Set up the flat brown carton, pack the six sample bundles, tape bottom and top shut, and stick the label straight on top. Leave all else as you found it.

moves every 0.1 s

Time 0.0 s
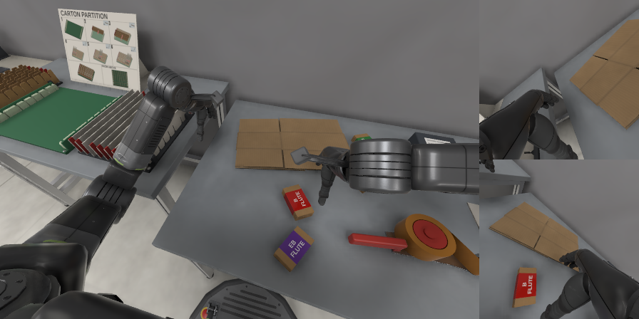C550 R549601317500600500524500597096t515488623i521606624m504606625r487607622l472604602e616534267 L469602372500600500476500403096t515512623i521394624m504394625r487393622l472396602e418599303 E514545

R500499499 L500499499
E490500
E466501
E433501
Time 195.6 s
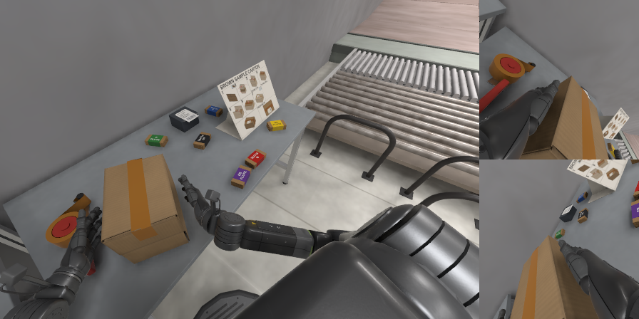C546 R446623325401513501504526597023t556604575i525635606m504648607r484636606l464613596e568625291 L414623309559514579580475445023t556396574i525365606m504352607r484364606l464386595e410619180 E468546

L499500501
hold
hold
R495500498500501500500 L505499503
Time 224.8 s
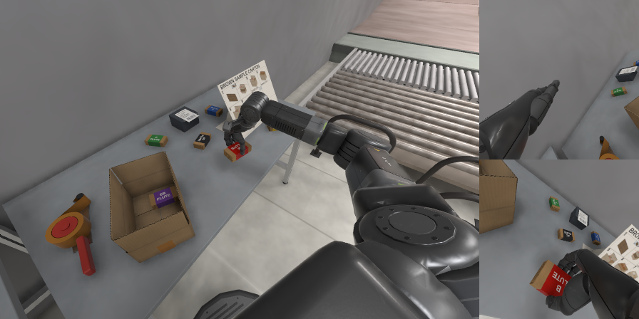C546 R494625384512599488433517572050t516513625i521579625m504578625r488577621l473575609e574580335 L369566301481587546533550420024t556396574i523363604m504352607r484364606l464387596e372570189 E468546

R463474467500505500500
R463476466500505500500
R462476466501505501500
R462478465501505501500
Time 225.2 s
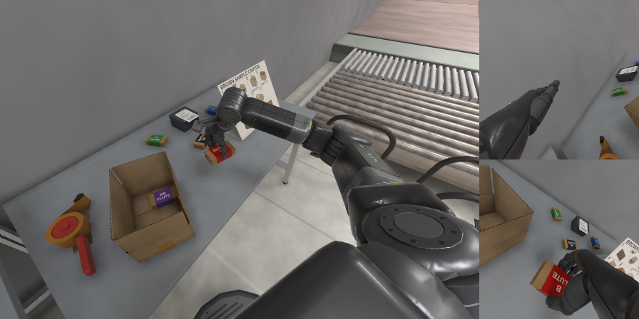C546 R479615370510599488438515577050t516513625i521579625m504578625r488577621l473575609e564580338 L369566301481587546533550420024t556396574i523363604m504352607r484364606l464387596e372570189 E468546

R461479465500505500500
R462480465500506500500
R461481464500506501500e457496505
R461484464501506501500
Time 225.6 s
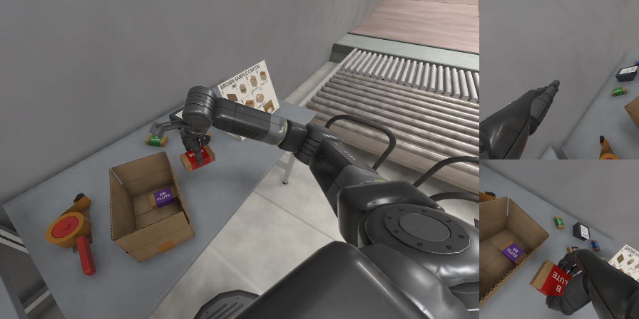C546 R462607355508599488445515582050t516513625i521579625m504578625r488577621l473575609e547580340 L369566301481587546533550420024t556396574i523363604m504352607r484364606l464387596e372570189 E468546

R460485464501506501500
R460489463501506500500
R460492463501506500500t499541488l500498500
R461499463500505501500
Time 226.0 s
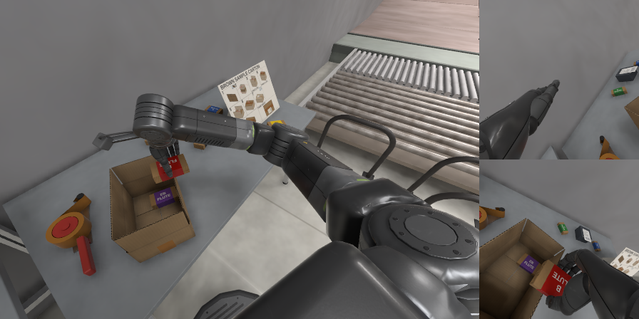C546 R444602340507599489453513587050t516513625i521579625m504578625r488578621l473575609e526579338 L369566301481587546533550420024t556396574i523363604m504352607r484364606l464387596e372570189 E468546

R464503466500504501500e459495489
R478504479e476493494
R493500493
hold
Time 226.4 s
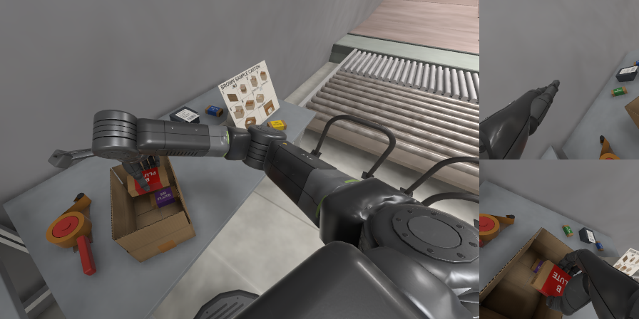C546 R434604331506599489456513589050t515513625i521578625m504578625r488578621l473575609e515577336 L369566301481587546533550420024t556396574i523363604m504352607r484364606l464387596e373571190 E468546

hold
hold
hold
R500516502
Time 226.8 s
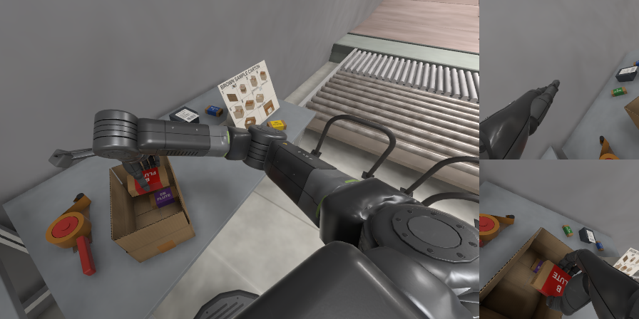C546 R434604331506599489456513589050t515513625i521578625m504578625r488578621l473575609e515577335 L369566301481587546533550420024t556396574i523363604m504352607r484364606l464387596e372570189 E468546

R499534505
R500548504
R501552501
R502556500e509523492
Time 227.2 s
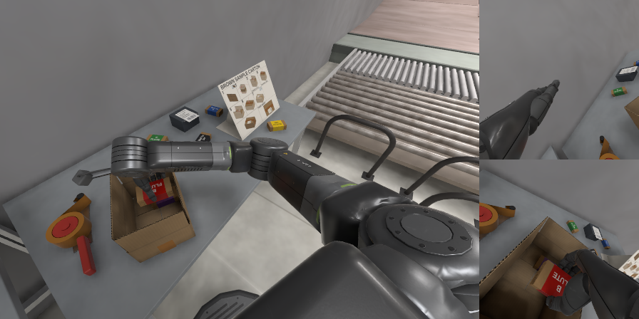C546 R433622332506599488456513589050t515513625i521579625m504578625r488578621l473575609e518586333 L369566301481587546533550420024t556396574i523363604m504352607r484364606l464387596e372571189 E468546

R502555500e508521492
R502555500e506522489
R501553499e504522488
R501543499e502517489
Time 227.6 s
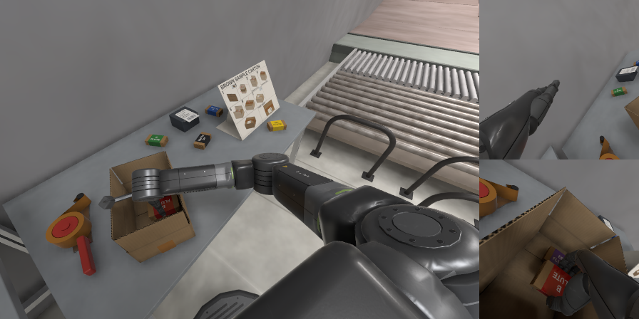C546 R434643332506599488456513589050t515513625i521579625m504578625r488578621l473575609e521595329 L369566301481587546533550420024t556396574i523363604m504352607r484364606l464387596e372570190 E468546

R501532500e501512492
R498519505
R496511511
R493505516
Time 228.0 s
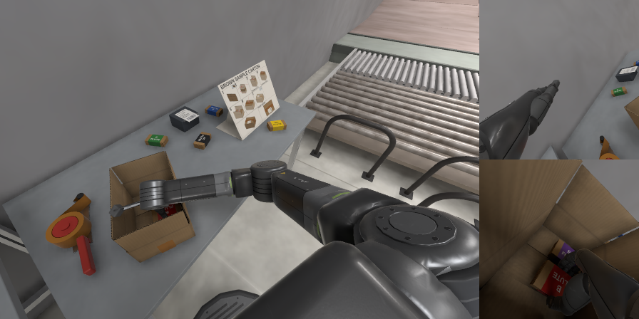C546 R432656334506599489456513589050t515513625i521578625m504578625r488578621l473575609e520598326 L369566301481587546533550420024t556396574i523363604m504352607r484364606l464387596e372570190 E468546

R493502517
R496500511
hold
R501498500
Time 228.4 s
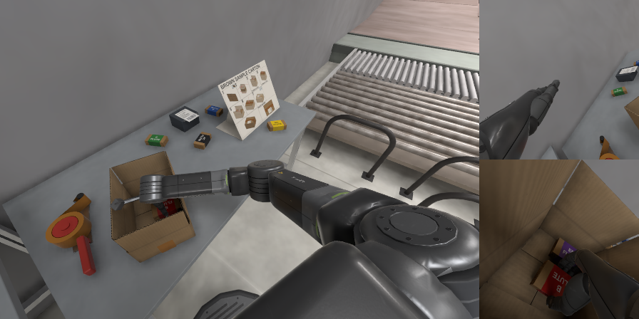C546 R430657339506599489456513589050t515513625i521578625m504578625r488578621l473575609e518598326 L369566301481587546533550420024t556396574i523363604m504352607r484364606l464387596e372570190 E468546

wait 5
R502499500
hold
hold
hold
Rt499522497i500489499m500493499r500498500l500499500
Rt499500500i500499500m500499500r500499500l500500501
Rt500499500i500501500m500501500r500501500l500501500
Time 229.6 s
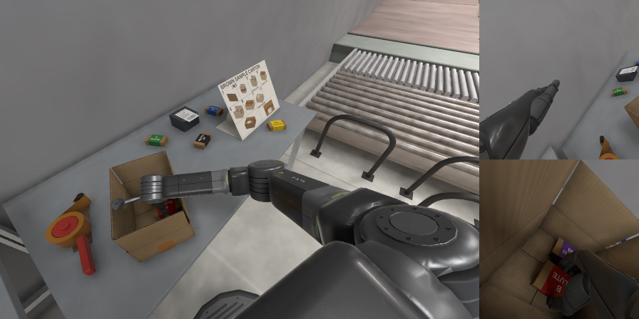C546 R430657339506599489456513589051t515513625i521579625m504579625r488578622l473575609e518598326 L369566301481587546533550420024t556396574i523363604m504352607r484364606l464387596e372570190 E468546

Rt500499500i500502500m500502500r500502500l500502500
Rt500499500i500503500m500503500r500503500l500503499
Rt500498500i500503500m500503500r500503500l500503500
Rt500496500i500504500m500505500r500504500l500509500
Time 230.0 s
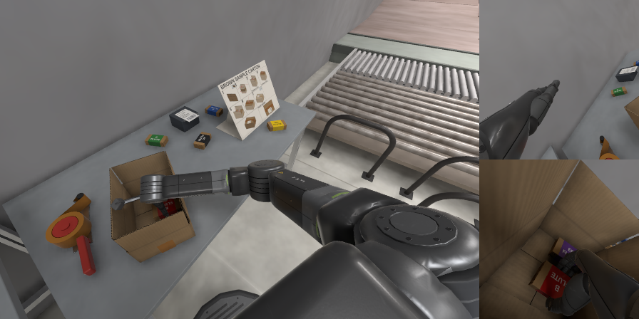C546 R430657339506599489456513589057t515509625i521582625m504582625r487581622l473578609e518598326 L369566301481587546533550420024t556396574i523363604m504352607r484364606l464387596e372570190 E468546

Rt500499500i500502500m500504500
Rt500501500m500502500l500504500
Ri500499500l500502500
Rt500502500
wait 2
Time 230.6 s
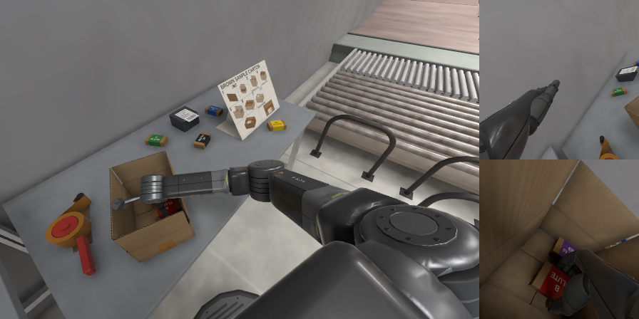C546 R430657339506599489456513589060t515509625i521583625m504585625r487584622l473586609e518598326 L369566301481587546533550420024t556396574i523363604m504352607r484364606l464387596e372570190 E468546

R501478499t500494500i500507500m500507500r500507500l500506499
R502457497t500488500i500513500m500512500r500513500l500510497e502484511
R505445491t500487500i500514500m500512500r500513500l500510497e503480514
R508444487i500508500r500509500l500507497e502481512
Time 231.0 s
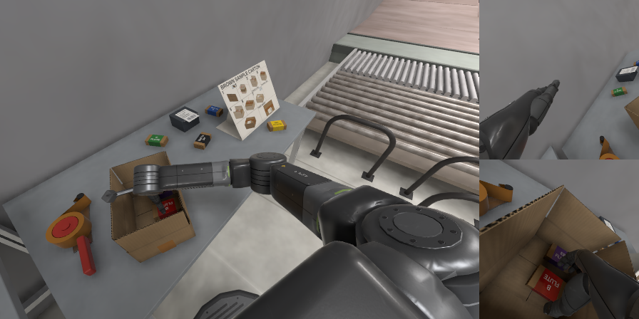C546 R431643337505599489456512589081t515499625i521595626m504595626r487595622l473595607e519593330 L369566301481587546533550420024t556396574i523363604m504352607r484364606l464387596e372570189 E468546

R506442490e498480511
R504440496r500501500e494476511
R503441499l499502499e492474510
R505442502500498500500e495473510
